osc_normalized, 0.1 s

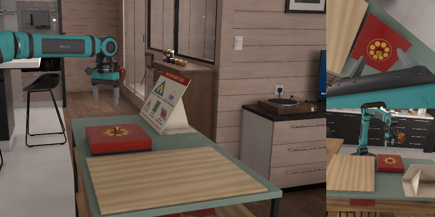R 584 408 204, 1 0 -100, -84 54 -1, 90. Camera 666 -1063 512, 10 97 -23, 99 -10 1

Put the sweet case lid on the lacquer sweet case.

[-0.015, -0.013, -0.003, 0.000, 0.000, 0.000, -0.64]
